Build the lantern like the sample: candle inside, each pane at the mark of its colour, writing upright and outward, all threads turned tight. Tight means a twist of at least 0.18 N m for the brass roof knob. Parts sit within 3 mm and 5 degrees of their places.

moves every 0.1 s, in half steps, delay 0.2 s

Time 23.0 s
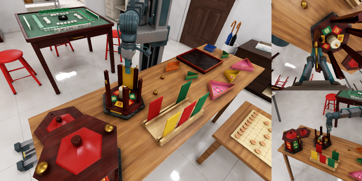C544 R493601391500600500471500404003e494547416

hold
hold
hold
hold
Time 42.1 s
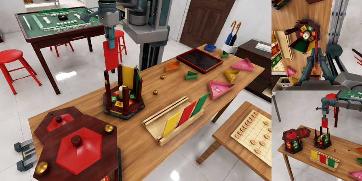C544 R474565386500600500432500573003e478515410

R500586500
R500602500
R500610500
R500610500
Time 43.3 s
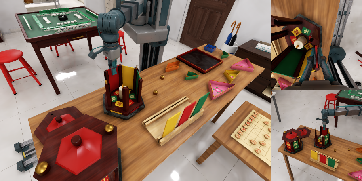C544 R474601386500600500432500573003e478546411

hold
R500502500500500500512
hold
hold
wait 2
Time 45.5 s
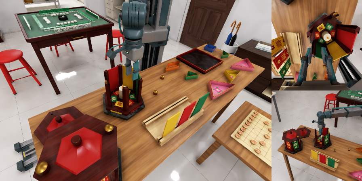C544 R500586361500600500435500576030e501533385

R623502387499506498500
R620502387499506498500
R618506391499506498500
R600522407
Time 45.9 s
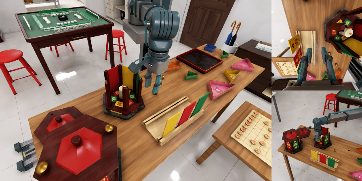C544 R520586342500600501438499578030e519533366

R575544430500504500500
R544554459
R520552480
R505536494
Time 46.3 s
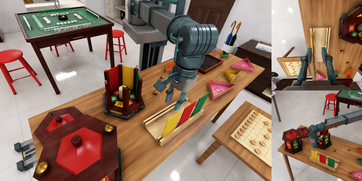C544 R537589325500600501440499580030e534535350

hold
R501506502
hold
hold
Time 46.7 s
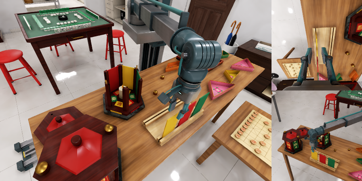C544 R540596323500600501441499581030e536541347

R500500500
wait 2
R500514500496500498500
R500528500494500495500
R500548500
R500558500
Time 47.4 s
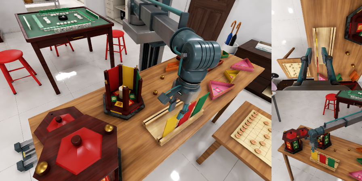C544 R540596323500600500441500581030e536542348

R500556500
R500546500
R500530500
hold
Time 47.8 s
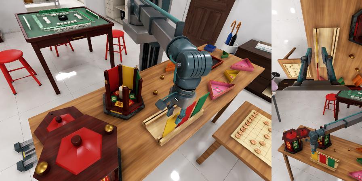C544 R540605323502600498441503581030e535549349

hold
R498500501500500500470
hold
hold
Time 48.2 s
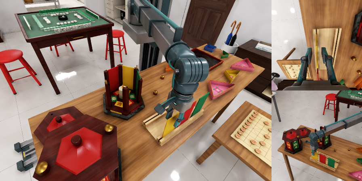C544 R540609323502600498441503581030e535553349

hold
hold
hold
hold
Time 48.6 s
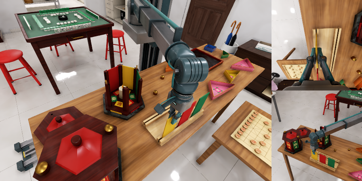C544 R540608323502600498441503581003e535553349

hold
R500482500
R500460500500498500500
R498424501500488500500
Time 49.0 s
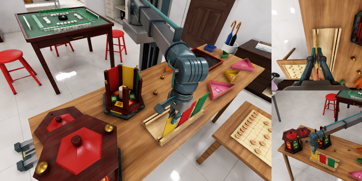C544 R540608323502600498441503581003e535553349

R494398502500472500500
R483376508500448500500
R472364513500428500500
R457370523501412502500
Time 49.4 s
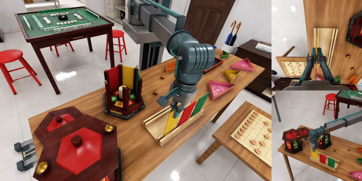C544 R539596323502600498434503575003e535544349

R446386528501404502500
R437406533501402502500
R429420536501400502500
R419432542500400503500
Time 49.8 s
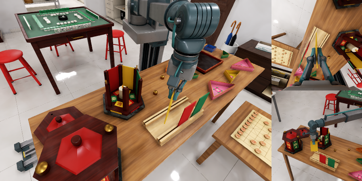C544 R532576327503600499406503535003e529525351

R409440546500400503500
R399450552498400501500
R389456556498400501500
R382460559498398501500
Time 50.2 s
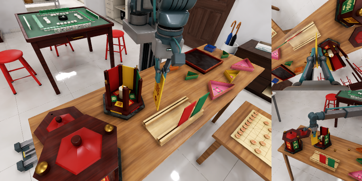C544 R519564334502600500402502479003e518514357

R376462561500400503500
R371460565500404503500
R371464565500410503500
R391490555500420500500
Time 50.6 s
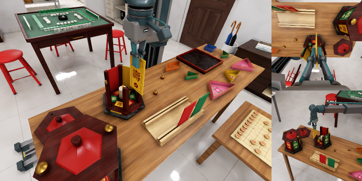C544 R500557344501600500429501430003e502508366

R419518542500434500500
R454540522500456500500
R478546511
R492534503
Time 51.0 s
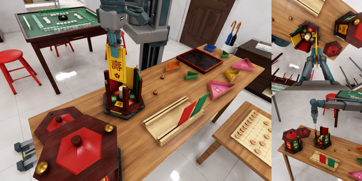C544 R483556353501600500465500406003e486506376

hold
hold
hold
hold
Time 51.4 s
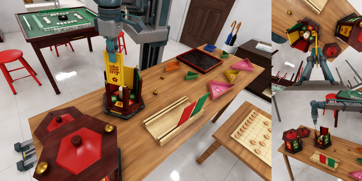C544 R481562353501600500471500404003e483511377

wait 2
R500502500
R502506499
R503512500
R503514500
R501514502
R500512500
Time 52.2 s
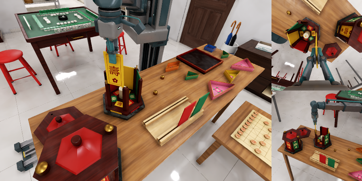C544 R481563353501600500471500404003e483512377

hold
hold
R500502500
hold
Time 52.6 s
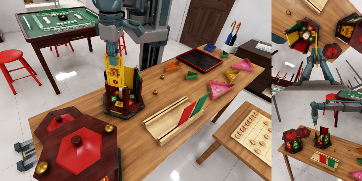C544 R481565353501600500471500404003e484514377

hold
R500516500
R500534500
R502562499
R502584499501500502500
R502602499
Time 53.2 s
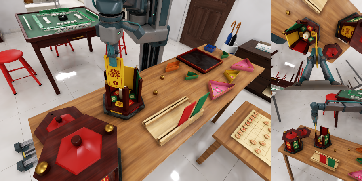C544 R481567353501600500471500404003e484516377

R502610499
R501610502
R501604502498500501500
R501586502
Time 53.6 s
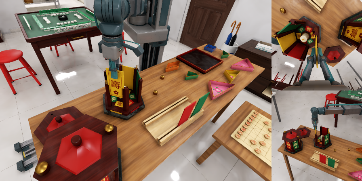C544 R481582353500600501471501404003e484530377

R501564502
R500542500
R500528500
hold
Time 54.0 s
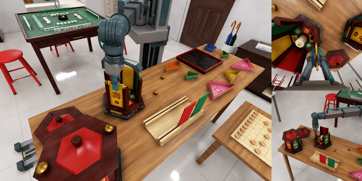C544 R482597353499600500471500404003e485543378

hold
hold
hold
R500502500500500500512
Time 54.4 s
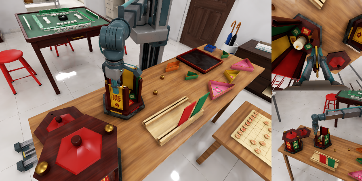C544 R482601353499600500471500404003e485546378

hold
hold
hold
hold
hold
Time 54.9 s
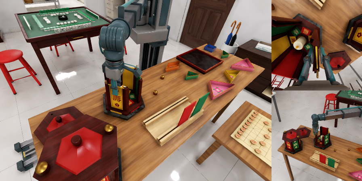C544 R482601353499600500471500404018e485547378

hold
hold
hold
R500496500
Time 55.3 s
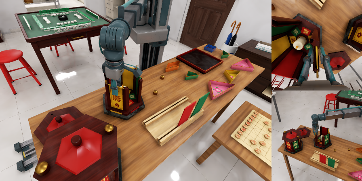C544 R482601353499600500471500404018e485547378

R500480500
R503458500500498500512
R515428496500494500500
R537408492500486500500
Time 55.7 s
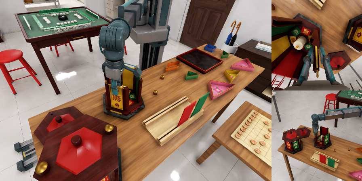C544 R482600353499600500471500404018e485546378

R579424485500474500500
R621454478500462500500
R651484471500452500500
R664496468502448499500
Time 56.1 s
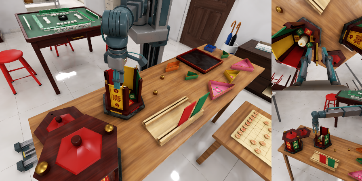C544 R487588352499600500478499403030e489535377

R667500469502444499500
R667500469502442499500
R667502469500440500500
R667500469499442498500
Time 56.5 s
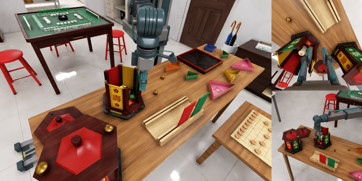C544 R512586347499600500506500400030e511533372

R667500469499444498500
R661504471499450498500
R636524475500456500500
R606544480500466500500
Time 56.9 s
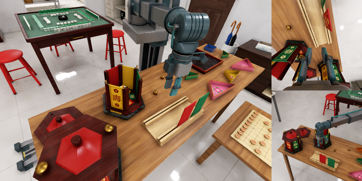C544 R540586342500600500538500408030e536533366

R562556489502478499500
R531552494
R509536498
R503518500499498498500
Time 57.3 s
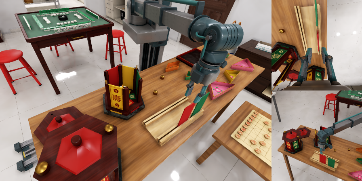C544 R559591338499600500557501418030e554537362

hold
hold
hold
hold
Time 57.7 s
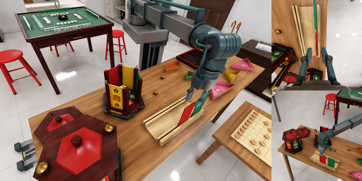C544 R560596338500600500559500419030e554542362

hold
R500514500499500498500
R500530500495500496500
R500548500
R498558501
R500556500
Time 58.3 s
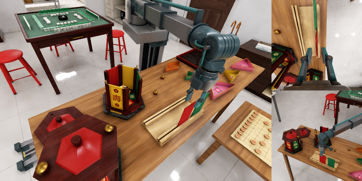C544 R560598338501600499559499419030e554543362

R499548498
R500530500
hold
hold
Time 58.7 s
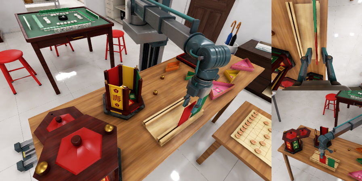C544 R560606338502600498559497419030e553551363

R500500500500500500470
hold
hold
hold
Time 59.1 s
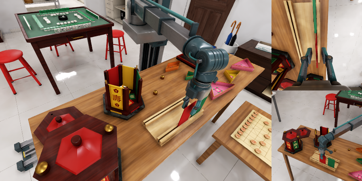C544 R560608338502600498559497419030e553553364

hold
hold
hold
hold
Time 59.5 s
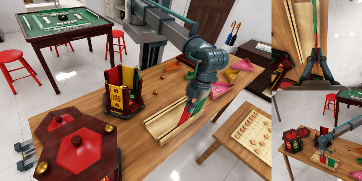C544 R560608338502600498559497419003e553553363

R500482500
R498460501500504500500
R494426502500520500500
R488404504500540500500
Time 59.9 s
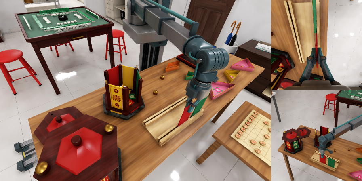C544 R560607338502600498559497419003e553552363

R475396507500566500500
R460402513500584500500
R443416518502596499500
R433430521503600500500
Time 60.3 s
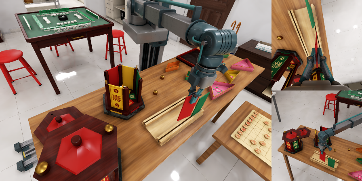C544 R558592339501600497538497407003e552540364

R428440524503600500500
R427450526503602500500
R425454524500602500500
R425454524500602500500
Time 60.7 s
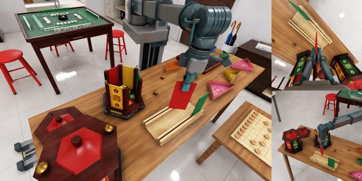C544 R547581342500600498483498402003e544529367

R427456523500602500500
R428456524502602499500
R430456523502602499500
R430456523502602499500
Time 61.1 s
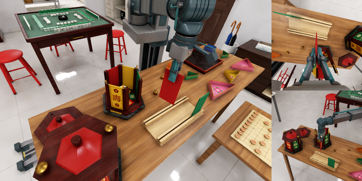C544 R535573346499600498431498427003e533522371

R427456523502602499500
R425454524500602500500
R424452525500602500500
R422452526500602500500
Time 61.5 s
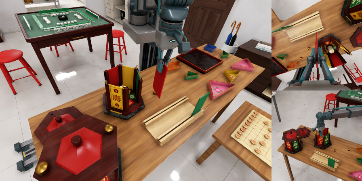C544 R523566350499600500403499477003e523516374

R415448527502602499500
R413450528502600499500
R423476524500594500500
R440506520500584500500
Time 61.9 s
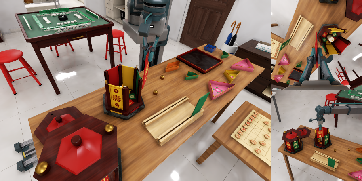C544 R510558355500600500406500534003e511509378

R464532512500558500500
R482542506500532500500
R494532502
hold
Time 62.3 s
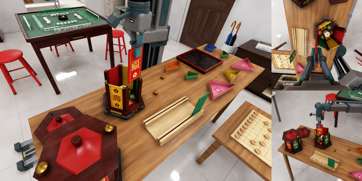C544 R500558358500600500430500571003e501508381

hold
hold
hold
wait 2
R500502500
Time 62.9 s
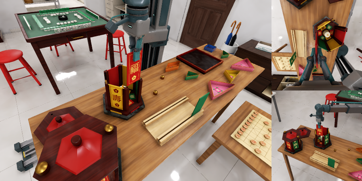C544 R500562358500600500432500573003e501511382

R502506499
R502512499
R502514499
R503514500
R503512500
R500510500
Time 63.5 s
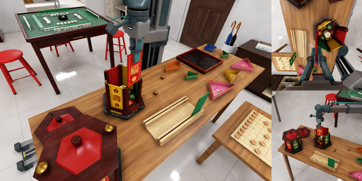C544 R500563358500600500432500573003e501513382

hold
hold
R500500500
hold
